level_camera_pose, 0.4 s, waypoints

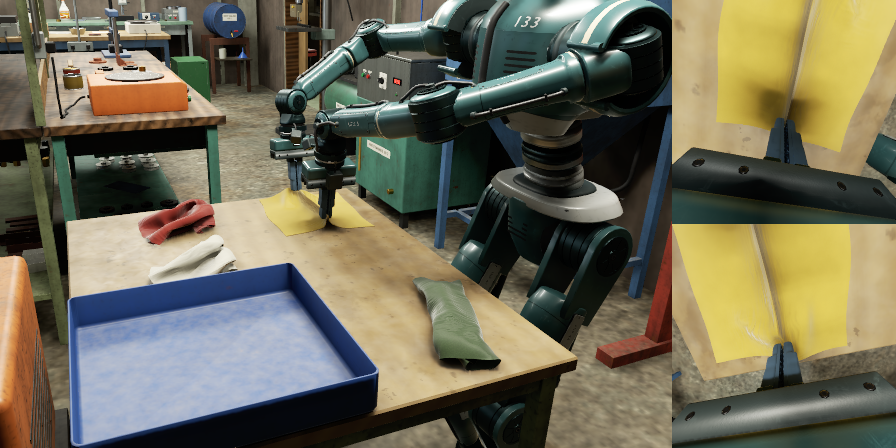R -93 483 1470, 6 99 -12, -92 1 -39, 2. L -16 482 1280, -6 99 13, 93 1 37, 2. Base. Camera 518, 1 37 93, 100 -2 0
R477621617506599488408501461002 L496621570494599513593501537002 B500500500

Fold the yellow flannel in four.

R476606617507599488408501461000 L496606570495599513593500537000
